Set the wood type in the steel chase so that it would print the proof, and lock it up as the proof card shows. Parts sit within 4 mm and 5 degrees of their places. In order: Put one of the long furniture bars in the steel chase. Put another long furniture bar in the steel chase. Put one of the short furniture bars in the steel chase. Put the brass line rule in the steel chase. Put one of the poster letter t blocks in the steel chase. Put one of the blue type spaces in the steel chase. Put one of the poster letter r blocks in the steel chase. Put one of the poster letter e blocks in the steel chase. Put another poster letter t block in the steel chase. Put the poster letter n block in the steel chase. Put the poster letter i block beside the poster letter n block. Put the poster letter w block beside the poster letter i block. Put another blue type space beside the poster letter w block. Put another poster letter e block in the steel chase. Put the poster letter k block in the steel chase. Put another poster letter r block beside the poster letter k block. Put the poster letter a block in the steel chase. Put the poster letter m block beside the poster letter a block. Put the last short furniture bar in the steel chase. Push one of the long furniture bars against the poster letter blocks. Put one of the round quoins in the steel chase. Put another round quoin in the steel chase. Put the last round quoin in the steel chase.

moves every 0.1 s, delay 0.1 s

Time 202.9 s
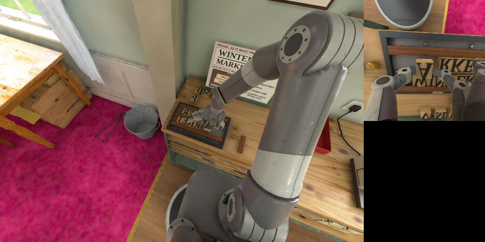C560 R537703355495600502408495538039t500468675i530616664m500530678r470613666e557547309

R500510500
R500511500
R500511500
R500511500
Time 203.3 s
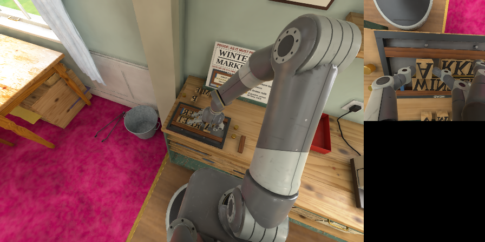C560 R536708355495600502408495538039t500468675i530616664m500530678r470613666e556550313

R500510500
R500507500t500501500r500505496
R500504500m500499500r500502499
Rt500499500m500501500r500501500
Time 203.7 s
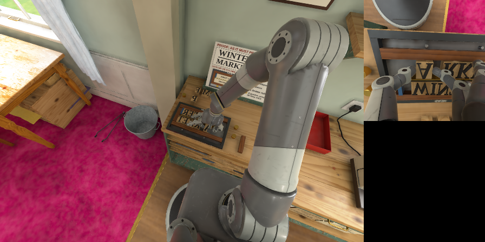C560 R536711355495600502408495538039t500467676i530616664m500530678r470614666e556553315

Rt500498500m500503500
R500500500t500496500m500504500
R500500500
Rm500504500
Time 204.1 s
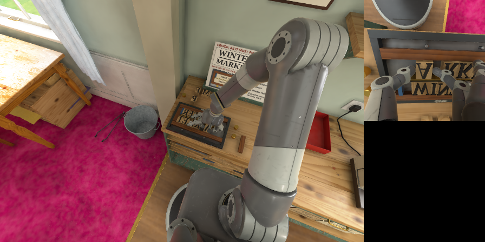C560 R537711355495600502408495538043t500464676i530616664m500531678r470613667e556552315

Rt500499500m500504501
R500500500500500501500m500505501
R501498499502500506500
R502496499505500511500m500506501
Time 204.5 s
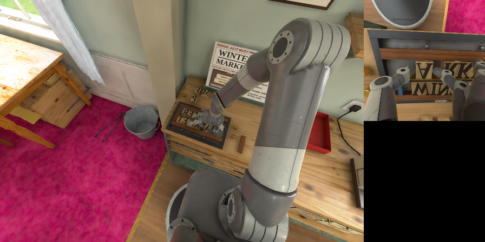C560 R537710355489599504408488538047t500464676i530616664m500534678r470613667e560552314

R504495499506500513500e548503488
R503496499505500513500i500504497m500501500r500505496e549507487
R496497502503500509500i500506495m500499499r500507494e531507493
R490499504i500507495r500510492
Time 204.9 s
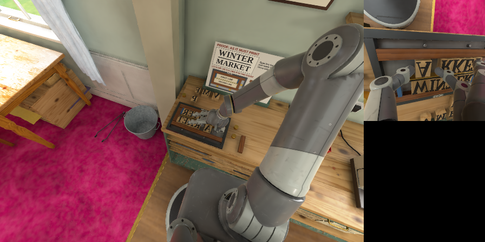C560 R536709355475596510411473537049t500464676i530618662m500536678r470614666e576554310

R486500506i500505496
R486500506r500508493
R491500504
R495500502i500504497
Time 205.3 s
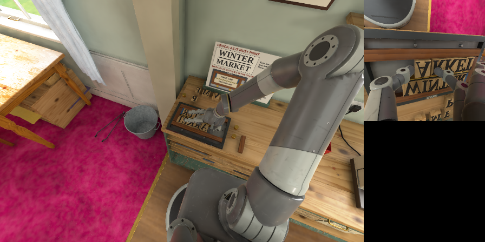C560 R531709357474596510411473537048t500464676i530620661m500535678r470621660e573555312

R497500501i500505496
hold
Ri500500499
Ri500499500
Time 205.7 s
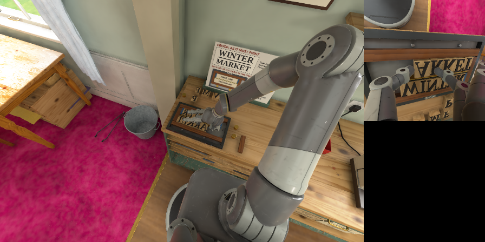C560 R530709358474596510411473537049t500463676i530623658m500535678r470620661e573555312

R500499500i500502498
R501495500
R502491499i500505496
R502486499i500504496
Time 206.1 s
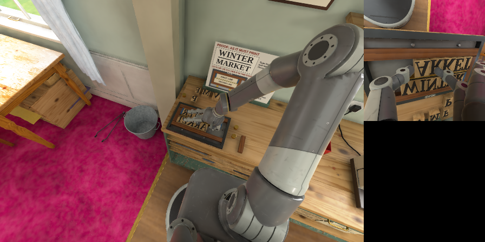C560 R531707358474596510411472537049t500463676i530622659m500535678r470620661e573553310

R501484500t500497500m500502500r500504496
R499486511500496500500i500501499r500505496
R497491525500491499500
R495493542499486498500
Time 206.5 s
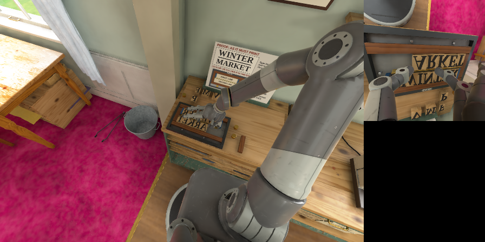C560 R530701363475596509409473531052t500461676i530625657m500537678r470623659e574552309

R493492554499482498500
R493493561499480497500
R492495563500480497500
R492497561501480497500
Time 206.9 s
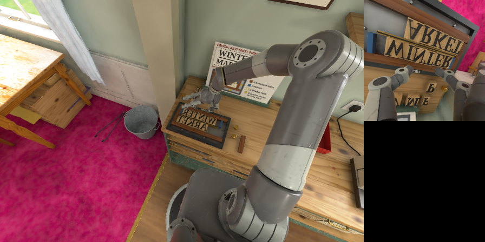C560 R527698392477597499403477499053t500460676i530625657m500537678r470625657e572565321

R493498558501481497500
R494499553501483497500
R494500548501485498500
R494501544501486498500
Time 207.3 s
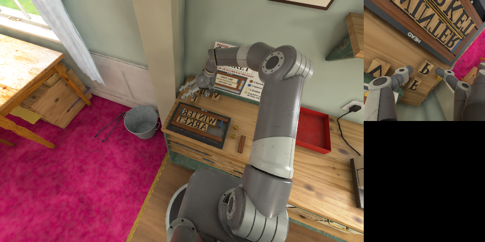C560 R525698412481598494405480476053t500460676i530625657m500537678r470625657e564583333

R495503538502488498500
R496504531502490498500
R498503519502494499500
hold
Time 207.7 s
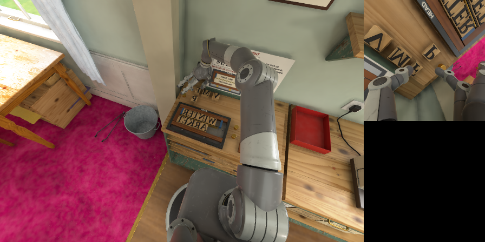C560 R523699425484598492409482461053t500460676i530625657m500537678r470625657e555597339

hold
hold
R502509500507496501500
R504518500513493503500
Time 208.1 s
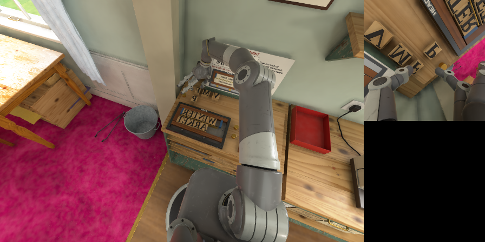C560 R524702425483599499411485456053t500460676i530625657m500537678r470625657e558595338

R504518499511494503500
R502514500507497502500
R500511500
R500507500
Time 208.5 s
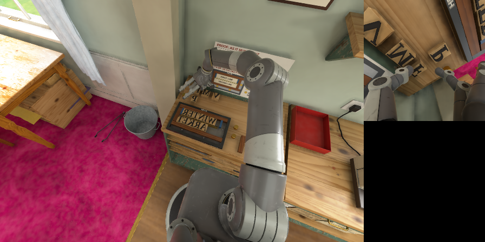C560 R524707425481598507414487452053t500460676i530625657m500537678r470625657e564594337

R498503500
R494501500
R490500500
R489500500
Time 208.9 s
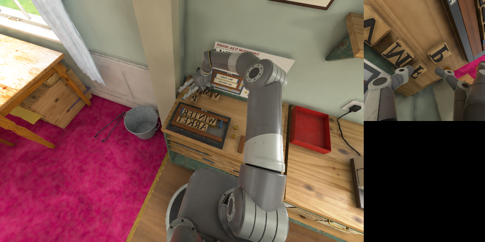C560 R522708425481598507414486452053t500460676i530625657m500537678r470625657e562594338

R491500500
R493499500
R497497500
R501494500
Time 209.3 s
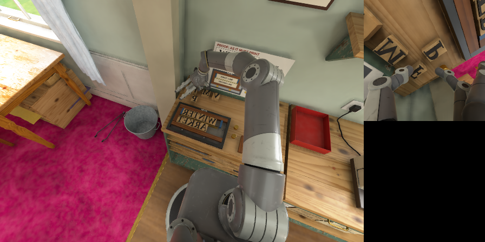C560 R519708426481598507414487452053t500460676i530625657m500537678r470625657e560594338

R502490500
R502487500500501500500t500498500m500502500
R506491500499508499500
R512495500498517498500
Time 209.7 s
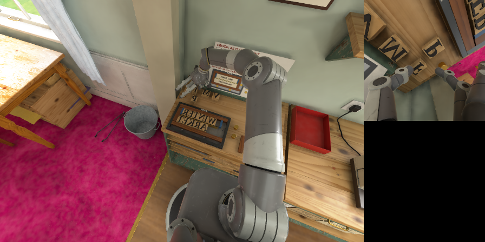C560 R521703426483598508409487460056t500459676i530625657m500538678r470625657e561591337

R520497501496527496500
R525496501494534495500
R528495501493537496500
R528496502493537497500
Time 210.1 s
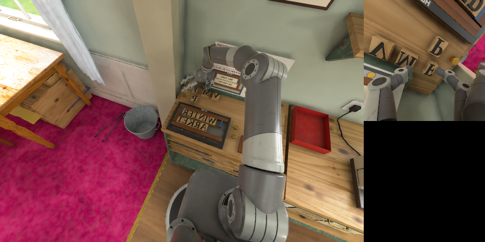C560 R531702426491599506401491504056t500459676i530625657m500539678r470625657e557588336

R523497501494530497500
R515498501496520498500
R507499500498510499500
R503500500
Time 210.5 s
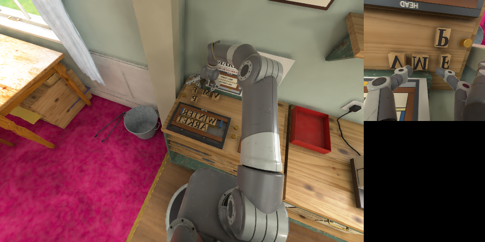C560 R538701426495600502408494538057t500459676i530625657m500539678r470625657e556589337

R501500500500500500500
hold
R500501500
R502507500
R503513499
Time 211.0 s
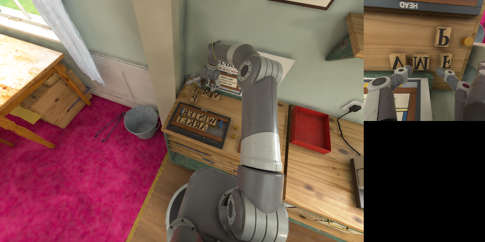C560 R538702427495600502408494538057t500459676i530625657m500539678r470625657e556590337

R503515499
R502514499
R501511499
R500507500
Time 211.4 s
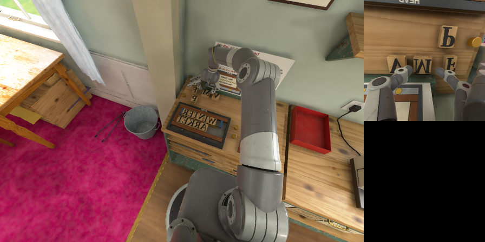C560 R539708426495600502408495538057t500459676i530625657m500539678r470625657e556593338

R500505500
hold
R498502500
R497501501
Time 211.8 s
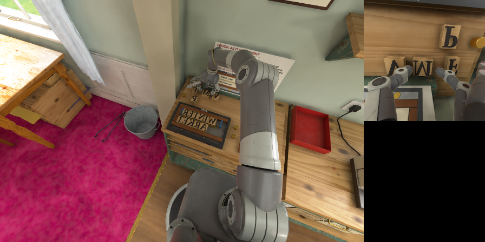C560 R539710426495600502408495538056t500459676i530625657m500539678r470625657e556594339

R496500502
R496500502
R499501500
R502502499t500503500m500498500
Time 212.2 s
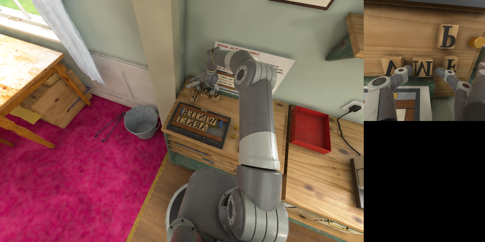C560 R538710427495600502408495538057t500458676i530625657m500539678r470625657e555595339

R502504499t500502500i500498502m500497500r500497502
R501506500i500496504r500496504
R500504500t500502500i500500499m500499500r500500499
Rt500502500i500500499m500498500r500500501
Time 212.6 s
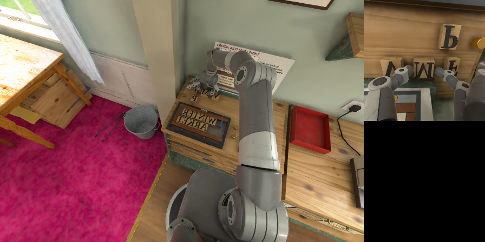C560 R538712427495600502408495538053t500460676i530622659m500536678r470622659e555596339

Rt500503500i500503497m500497500r500502498
Rt500505500m500496500
Rm500496500
Rt500501500m500499500
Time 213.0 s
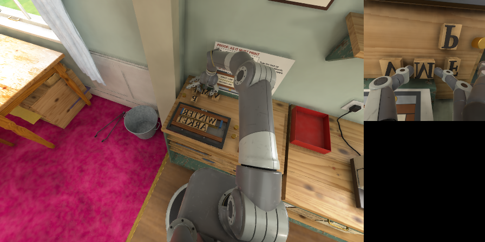C560 R538712426495600502408495538048t500463676i530625657m500534678r470624657e555596339

Ri500497503m500497500r500497502
Ri500495505r500495504
Rt500502500i500493506r500495504
Ri500495504
Ri500498501r500497503
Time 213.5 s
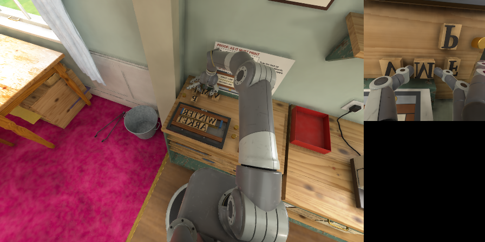C560 R538712427495600502408494538048t500462676i530618662m500534678r470619661e555596339

Ri500498502r500497503
R500497500
R500493500
R500489500i500501499m500497499r500498501
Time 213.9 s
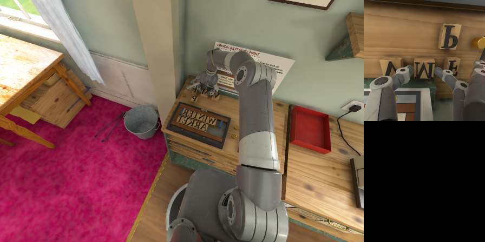C560 R538710426495600502408495538048t500463676i530617664m500534678r470616664e555595339

R500486500
R500484500
R501484498
R502487488
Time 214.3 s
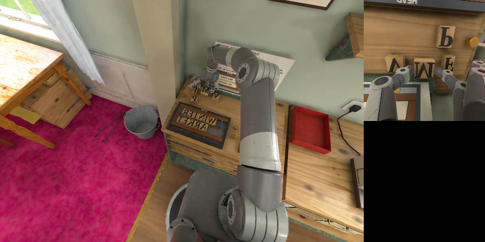C560 R538704426495600502408494538048t500463676i530616665m500534678r470615665e556591337

R503491475
R505491463
R506492452
R507493445
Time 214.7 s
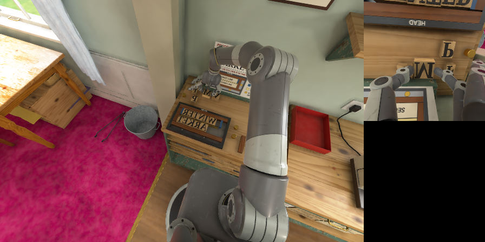C560 R540701411495600503408494538048t500463676i530616665m500534678r470615664e560574330

R508495442
R507497441
R507499440
R508500440
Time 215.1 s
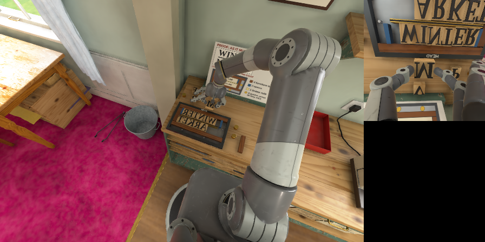C560 R543699385495600503408494538048t500463676i530616665m500534678r470615664e564558318

R508501440
R507503442
R507505446
R505507457
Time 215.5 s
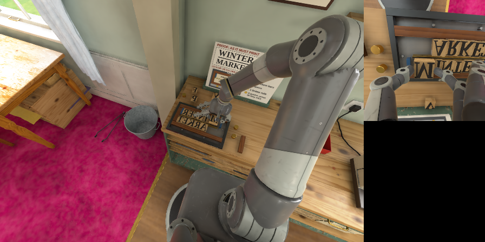C560 R547701357495600503408494538048t500463676i530616665m500534678r470615664e565547307

R504507469
R502504484
hold
R500500500
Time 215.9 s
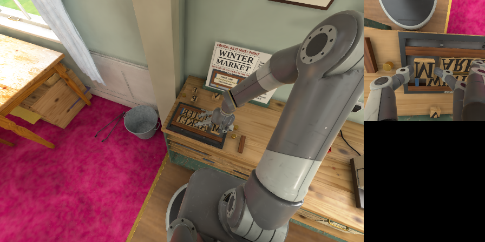C560 R547702351495600502408494538048t500463676i530616665m500534678r470615664e565546305

hold
R500501500
R500504500
R499507501
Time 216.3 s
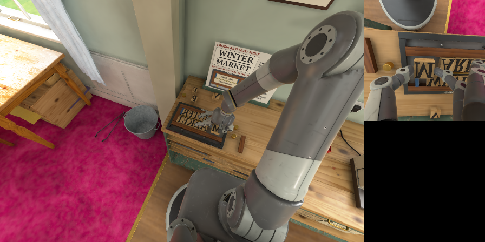C560 R547704351495600502408494538048t500463676i530616665m500534678r470615664e565546306

R500510501
R501511501
R500511500
R500511500
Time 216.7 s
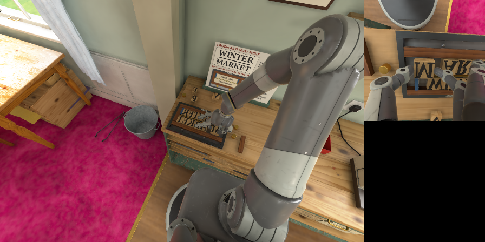C560 R547708351495600502408494538048t500463676i530616665m500534678r470615664e564550310

R500510500
R500508500m500498500
Rt500501500i500501499m500499500
Rt500499500i500501500m500501500
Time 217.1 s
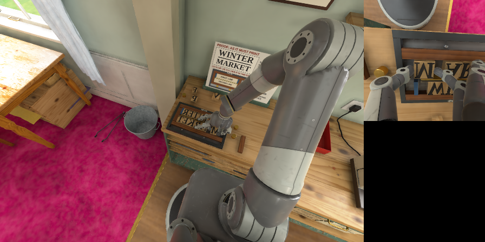C560 R547711351495600502408495538048t500462676i530615665m500534678r470615664e564552312

Rt500498500m500502500
Rt500496500i500501499m500503500
Rt500496500m500504500
Ri500499501
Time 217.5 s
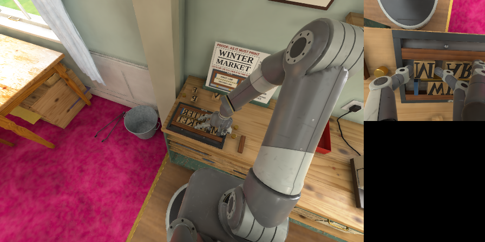C560 R547711351495600502408495538052t500460676i530616665m500535678r470615664e564552312

Rm500504500
Rm500504500
Ri500501500m500505500
hold
R501499500502500504500t500498500m500506501
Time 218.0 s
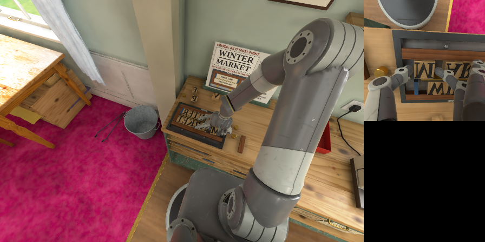C560 R547711351494600502408494538054t500459676i530615665m500536677r470615664e564552312

R502497499504500509500
R503495498505499512500t500499500m500506501
R503495499504500512500m500502500
R497497502503500508500m500498500
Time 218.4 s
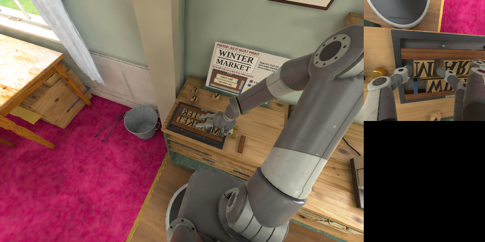C560 R548709351480598508409478537060t500458676i530615666m500542678r470615664e581553306

R490499504
R485501505500500501500i500504497r500503498
R485500506
R491500504
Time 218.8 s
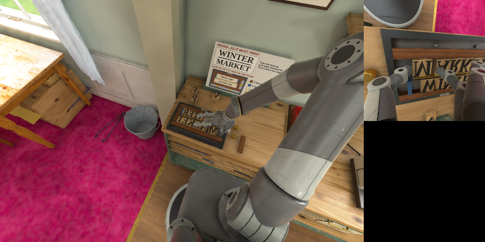C560 R543709353477597509410475536058t500458676i530617664m500540678r470617663e581554307

R495500502
R497500501
hold
Rt500501500
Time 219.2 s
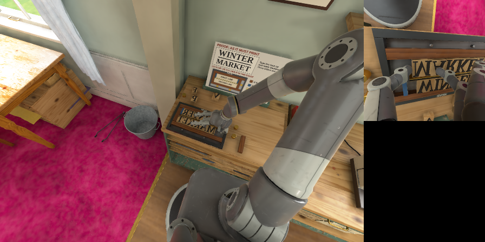C560 R541709354477597509410475536059t500457676i530618663m500540678r470618663e580554308

hold
R500499500
R501495499
R503490499
R502486499
R502485499500499500500t500497500i500503498m500503500r500503498
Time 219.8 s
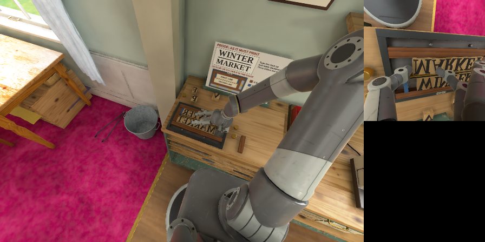C560 R542705353477597509410475536058t500458676i530618663m500540678r470618663e581552305

R507487497500493499500t500489500i500504496m500511500r500505496
R515491492499484498500t500480500i500505495m500520500r500505496
R526493488499474496500t500474500m500525500r500503497
R534494484499465495500i500503497r500502498
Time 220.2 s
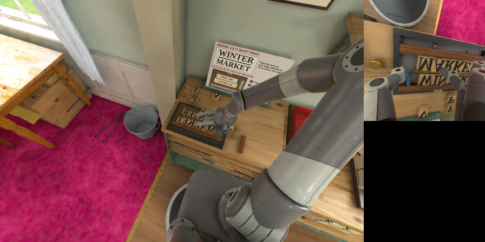C560 R548701350479598504403479513091t500442677i530618663m500557679r470623659e586550299

R538496482500460494500i500506494
R540498480501459494500r500502499
R540499479501458494500
R539500480502458494500
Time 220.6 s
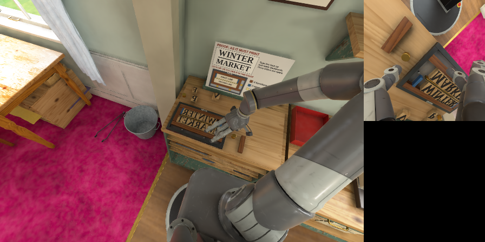C560 R566699341489599495413487453113t500431676i530618662m500567678r470625657e594550291

R539502480504459494500
R537504480504462495500
R530505484503469496500
R521506489503478498500
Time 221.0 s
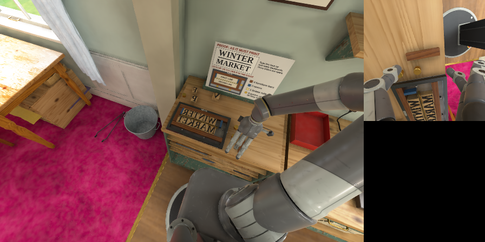C560 R583701332498600498456497410113t500430676i530619662m500567678r470624658e598549284

R511504494502488499500
hold
hold
hold
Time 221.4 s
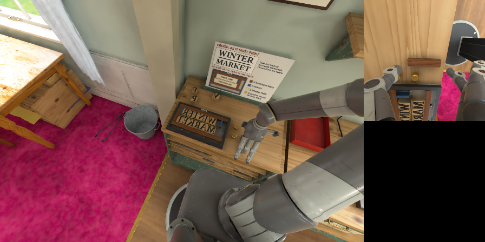C560 R585702331499600499462498407113t500430676i530619662m500567678r470624658e600549282

R500509500
R499518499
R499521500500499500500
R499518500
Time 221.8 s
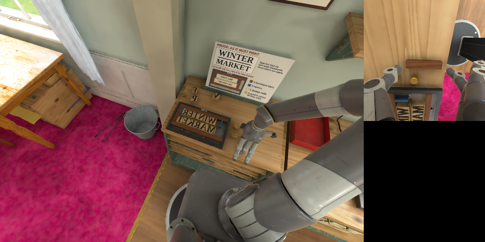C560 R584708331499600499463498407113t500430676i530619662m500567678r470624658e601552287

R500513499
R500509500t500503500m500498500
R500505500t500504500i500505496m500496500r500500499
R500503500t500502500i500506495m500498500r500501499
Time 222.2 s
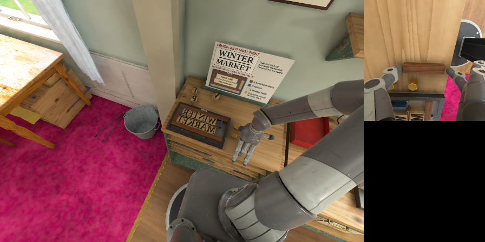C560 R584713331499600499463498407109t500432676i530620661m500565678r470622659e601555291

Rt500503500i500505496m500497500r500501499
Rt500500499i500504497m500501500r500503497
Rt500501500i500501499m500496500r500502498
Rt500504500i500496503m500492500r500498501
Ri500492507m500491500r500495504
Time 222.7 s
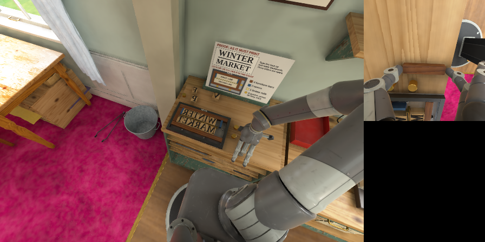C560 R584713331499600499463498407107t500433676i530623658m500563678r470620661e601555291

Rt500506500i500492507m500492500r500495504
Ri500495504m500492500r500496503
Rt500506500i500496503
Ri500497502r500499501
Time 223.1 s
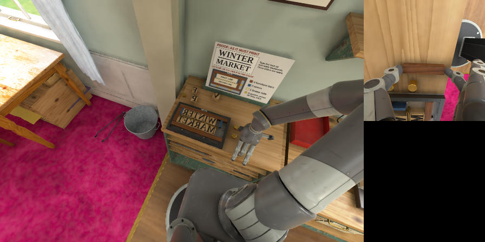C560 R584713331499600499463499407104t500434676i530614666m500562678r470611668e601555291

hold
R500498500
R500495500i500497502
R500491500
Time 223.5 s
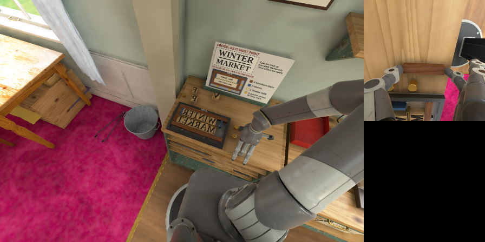C560 R584712331499600499463499407104t500434676i530611668m500562678r470611668e601555290

R500488500
R500486499
R500484500
R496484504
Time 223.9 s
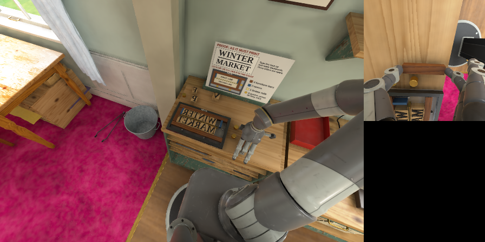C560 R584706331499600499463499407104t500434676i530609670m500562678r470611668e600551285

R488487511
R479489520
R470491529
R464495533
